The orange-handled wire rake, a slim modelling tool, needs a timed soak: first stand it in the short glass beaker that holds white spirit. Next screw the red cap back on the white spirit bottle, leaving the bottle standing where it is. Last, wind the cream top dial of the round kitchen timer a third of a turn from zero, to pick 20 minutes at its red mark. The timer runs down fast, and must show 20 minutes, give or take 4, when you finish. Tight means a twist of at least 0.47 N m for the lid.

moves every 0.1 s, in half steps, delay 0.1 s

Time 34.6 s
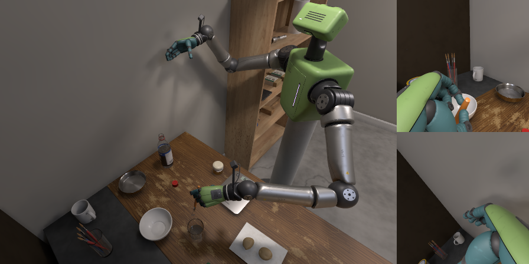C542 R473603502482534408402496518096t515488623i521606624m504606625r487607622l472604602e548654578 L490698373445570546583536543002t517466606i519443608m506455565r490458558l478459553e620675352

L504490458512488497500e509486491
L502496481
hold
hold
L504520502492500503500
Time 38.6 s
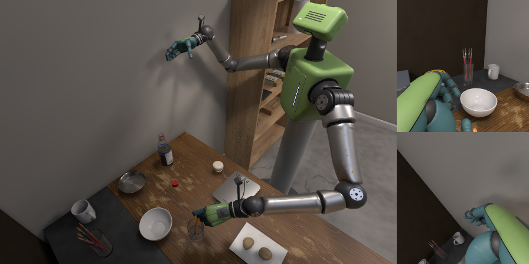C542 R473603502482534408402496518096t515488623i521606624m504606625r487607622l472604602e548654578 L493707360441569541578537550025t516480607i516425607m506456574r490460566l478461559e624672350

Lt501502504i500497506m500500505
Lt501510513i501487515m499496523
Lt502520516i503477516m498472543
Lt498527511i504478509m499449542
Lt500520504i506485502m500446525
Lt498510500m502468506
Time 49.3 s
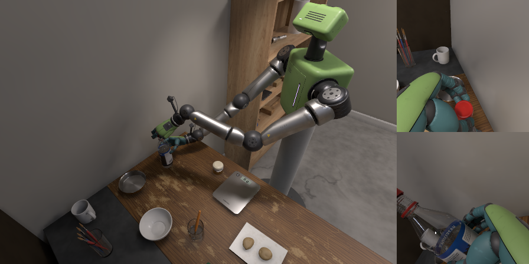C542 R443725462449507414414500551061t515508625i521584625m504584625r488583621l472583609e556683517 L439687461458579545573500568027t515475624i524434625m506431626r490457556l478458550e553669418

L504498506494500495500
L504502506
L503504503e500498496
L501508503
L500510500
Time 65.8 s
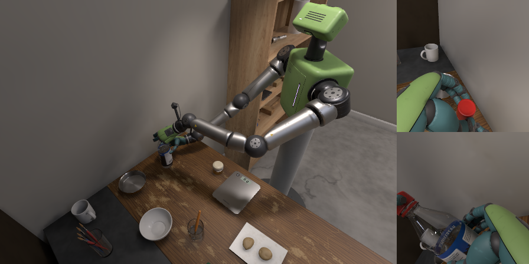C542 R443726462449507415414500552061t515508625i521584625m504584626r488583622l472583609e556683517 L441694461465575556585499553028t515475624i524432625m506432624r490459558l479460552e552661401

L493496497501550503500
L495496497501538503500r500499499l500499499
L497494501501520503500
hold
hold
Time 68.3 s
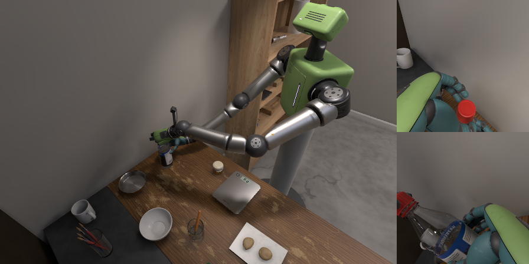C542 R443726462449507414414500551061t515508625i521584625m504584626r488583622l472583609e556683517 L441694461478575563594499533043t515483625i524424626m506425625r490460564l478460557e552660400

L506500505500426500500e494516541
L505500509500422500500e485504566
L505500509498422499500e481496588
L507502510498422499500e480486610
L504502511498432499500t500495500i500505500m500504500e481470608
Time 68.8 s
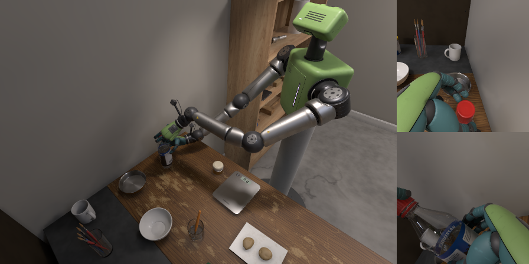C542 R443726462449507414414500552061t515508625i521584625m504584626r488583622l472583609e556683517 L441693461444574536554500584043t515483625i524424626m506424625r490460566l478461559e551663413

L504502506499462497500t500494500i500506500m500505500e487474567
L502502501499486497500t500494500i500506500m500505500
Rt501525497 Lt500494500i500506500m500505500
L499500502500500500500t500495500i500506500m500505500
L500500500t500500499i500504500m500500499
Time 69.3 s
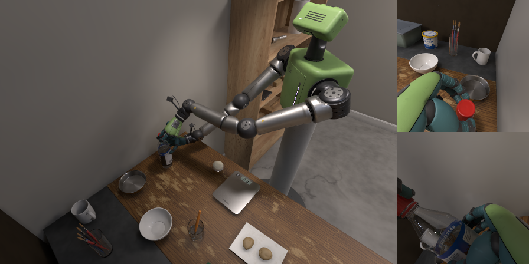C542 R443726462449507414414500552061t515508625i521584625m504584626r488583622l472583609e556683517 L441693461435574516524500597031t515477625i524431626m506430625r490460566l478460559e548659428

Lt501488497i499505498m500505498
Lt503473491i498511496m500511496r500500497l501500498
Lt504461484i497518493m499517493
Lm499517493r500500497l501499497
Li497519494m499518493r500500497
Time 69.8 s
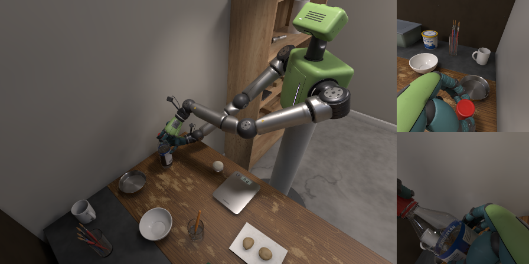C542 R443726462449507414414500551061t515508625i521584626m504584626r488583622l472583609e556683517 L441693461435574516524500597026t515474624i524434625m506431625r490460564l479460558e548659428

Lr500500497l500500498
Lr500500497l500500498
hold
Lr500499497l500499498
L500500500500504500500
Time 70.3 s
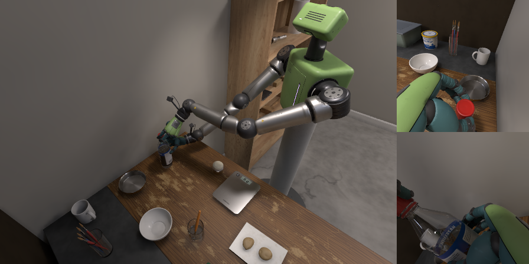C542 R443725462449507415414500552061t515508625i521584626m504584626r488583622l472583609e556683517 L441693461435574516524500597026t515474624i524433626m506431625r490460559l479460554e548659428

L501500498500514500500
L500498496500524500500t504464485i498519493r499499499l500499498
Rt502525497 L498498495502526501500
L497498497502528501500
L497498497499528502500r500499499
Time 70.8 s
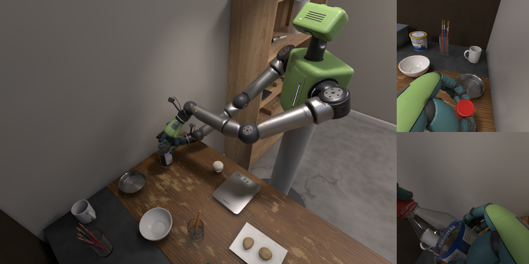C542 R443726462449507415414500552061t515508625i521584626m504584626r488583622l472583609e556683517 L441693461438574526538500593026t515474624i524434625m506432625r490459557l478458552e549661420

L497496497499528502500
L499496497502528501500e507498457
L497496497502528501500
L497496497499528502500
L499496497499528502500
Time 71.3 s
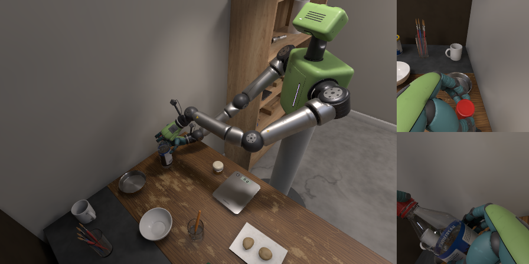C542 R443726462449507415414500552061t515508625i521584626m504584626r488583622l472583609e556683517 L441694461447574541561500579026t515474624i525434625m506432625r490458556l478458551e551662410

L499494497502528501500
Rt502527495i499484498m500491498l500497500 L497494497502526501500
L498494499502520501500
L500496500500514500500
L500496500500512500500
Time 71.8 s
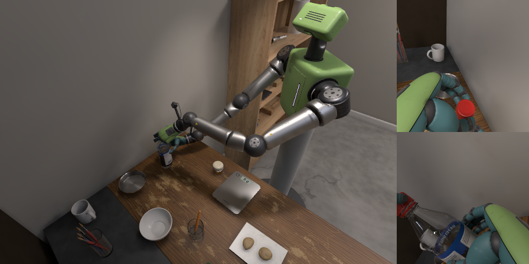C542 R443725462448507415415500552060t516509624i521583625m504583625r488582622l472580609e556683517 L441694461457574552577500564026t517474624i524434625m506433624r490458556l478458551e552662403

L501496498500510500500t501463484m500515494r500499500
L501496498502510501500
L500496500502510501500
L500496500502512501500
L501496498500512500500
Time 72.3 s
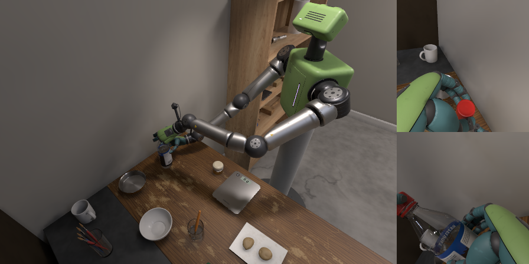C542 R443726462448507415415500552059t516509624i521583625m504583625r488582622l472580609e556683517 L441694461462574555582500557026t517475624i524434625m506433624r490457556l478458551e552662402

R500500500500500500500 L500500500500500500500
hold
hold
hold
hold
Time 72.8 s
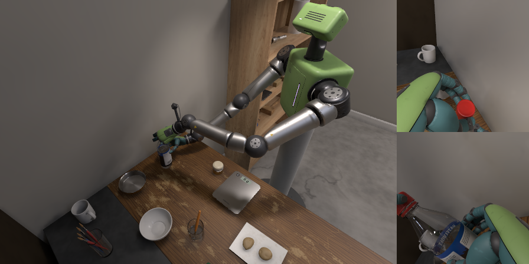C542 R443726463447507415415500553059t516509624i521583625m504583625r488581622l472580609e556683516 L441694461462574555583501556026t516475624i524434625m506433624r490457556l478458551e552662402

L502498501500504500500
L500498500500512500500t500462484m500515495
L499498497500520500500
Rt500526496m500493499r500496500 L499498497502526501500
L500498500502526501500
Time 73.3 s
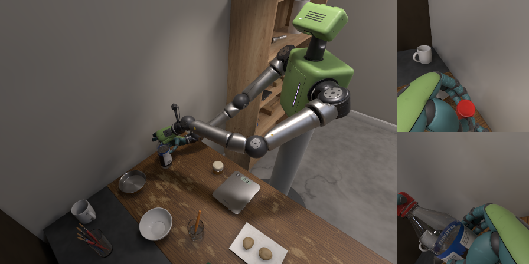C542 R443726463447507415415500553059t516509624i521583625m504583625r488581622l472580609e556683516 L441694461467575558587501549026t517475624i524434625m506433624r490457556l478458551e552661401

L498498499500526500500
L498496499500526500500
L500496500502518501500t498463484m500514496
hold
hold
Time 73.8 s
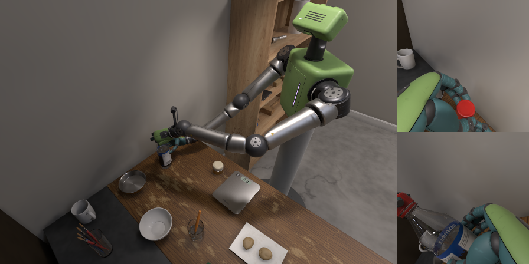C542 R443726463447507416415500553058t516509624i521582625m504582625r488581622l472580609e556683516 L440694461478575563595501531026t517475624i525435625m506433623r490457556l478458551e552659400

hold
L502498501501510498500
L502498501501518498500
hold
L502496501t496462484m500513496
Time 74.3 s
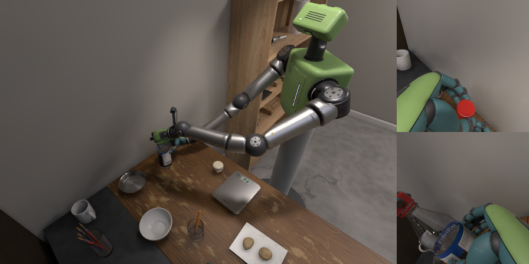C542 R443726463447507416415500553058t516509624i521582625m504582625r488580622l472580609e556683516 L440694461482575564597501526026t517475624i525435625m506433623r490457556l478458551e551658401

hold
hold
Lt497480494i498509498m501507499
Lt501500500i500500501m500501500
Lt500501500i500499500m500499500
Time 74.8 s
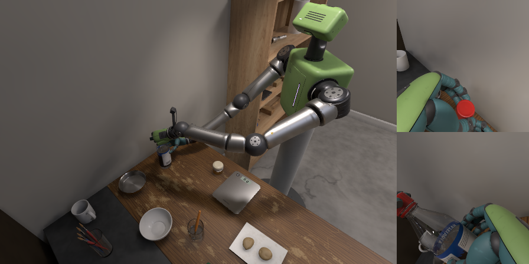C542 R443726463447507416416500554058t516509624i521582625m504582625r488580622l472580609e556683516 L440694461483575564597501525026t517475625i524435625m505433623r490457556l478458551e551658401

Lt500501499i500498499m500498500
Lt500501499i500498499m500498500
Lt500501500i500497500m500498500
Lt499507500i500492501m501491501r500501502l501502502
Lt498505500m501490501r500502506l500501503
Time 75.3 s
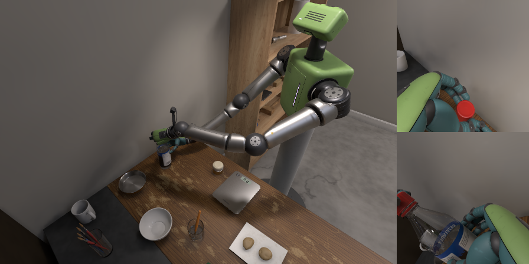C542 R443725462448507415415500552058t516509624i521582625m504582625r488580622l472580609e556683516 L441693461484574565597500524033t517479624i524431625m505430624r490457556l478458551e551658401

Lt498503500m501494501r500501505l500502505
Lt499500500i499499500m500500501l500501504
L503502499500490500500t499499500m500503501r500500502
L506500501501470498500r500500502l501500502
L509498500501454498500m500501500r500500502
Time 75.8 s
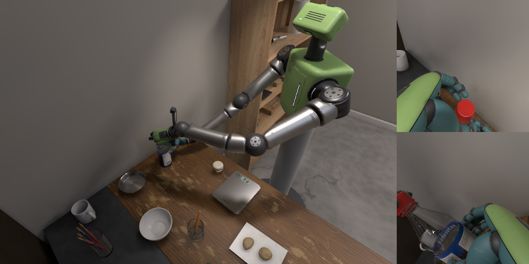C542 R443725462448507415415500552058t516509624i520582625m504582625r488580622l472580609e556683516 L441694461482574564596500527044t515483624i524425626m506423625r490459562l478460557e551658400

L508498502499442497500r500500502l500500502
L505500503498434499500
Rt499526496i500485499m500494500r500496500 L504500506500430500500r500501501
L505502509500430500500t500499500i500502500m500501500r500501501
L504500506500448500500t500495500i500506500m500505500r500501501
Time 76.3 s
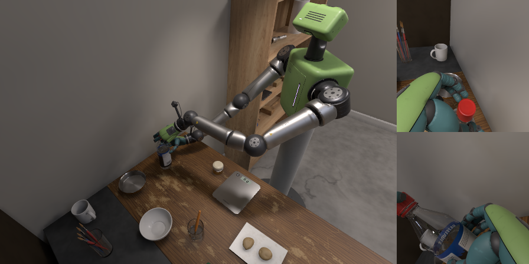C542 R443725462448507415415500552058t516509624i520583625m504582625r488580622l472580609e556683516 L442693461452574547569499572043t515483624i523425626m506424625r490459565l478460559e552663406

Lm500505500
Lt500495500i500506500m500505500
Lt500496500i500506500m500505500
Lt500496500i500506500m500505500
Lt500498499i500503499m500501499
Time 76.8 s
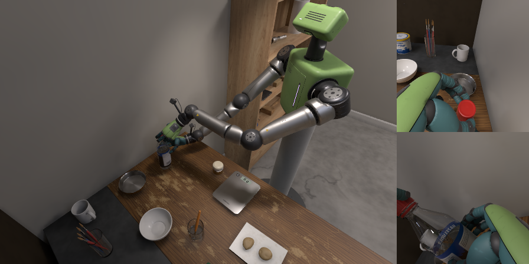C542 R443725463448507415415500552058t515509624i521582626m504582626r487580622l472580609e556683516 L442693461442574535551500586031t515477625i524432626m506430626r490460566l478460559e551663414

Lt501482495i499508497m500507497r500500498l501500499
Lt503469489i498514495m499513494r500500497l501500497
Lt504463485i497519493m499517493r500500497
Lt504464486r500500497l501500498
Lr500500497l501499498
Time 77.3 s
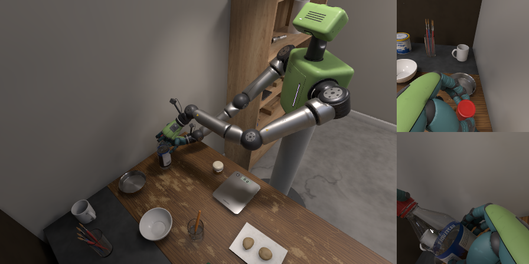C542 R443725462448507415415500552058t515509624i521582626m504582626r487580622l472580609e556683516 L442693461442574535551500586027t515475624i524434625m505432624r490460563l479460557e550663414

Lr500500497l500500498
Lr500500497l500500498
hold
Lr500499498l500499498
L500500500500508500500
